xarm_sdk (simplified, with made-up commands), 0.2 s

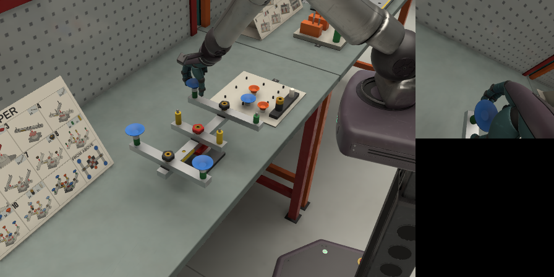R 606 -103 143, 0 0 -100, 79 -61 0, 58, tips 15 9 124, 24 82 125, 7 81 125, -10 41 58, -22 40 53. Base. Camera 165 952 909, 27 -71 -65, -94 -35 0
arm.set_servo_cartesian([606.4, -102.6, 143.2, -179.9, 0.1, 52.5])
arm.set_gripper_position(516)
arm.move_thumb(14.8, 8.5, 123.9)
arm.move_index(23.8, 82.2, 125.0)
arm.move_middle(6.6, 81.3, 125.1)
arm.move_ring(-10.0, 41.2, 58.4)
arm.move_little(-21.5, 39.9, 52.6)
base.move(0.0, 0.0, 0.0)

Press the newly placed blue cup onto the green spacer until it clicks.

arm.set_servo_cartesian([606.4, -102.6, 143.3, -179.9, 0.1, 52.5])
arm.set_gripper_position(569)
arm.move_thumb(14.8, 7.5, 123.9)
arm.move_index(23.5, 85.7, 125.0)
arm.move_middle(6.6, 86.3, 125.0)
arm.move_ring(-10.1, 40.5, 63.2)
arm.move_little(-21.5, 38.9, 58.6)
base.move(0.0, -0.1, 0.0)
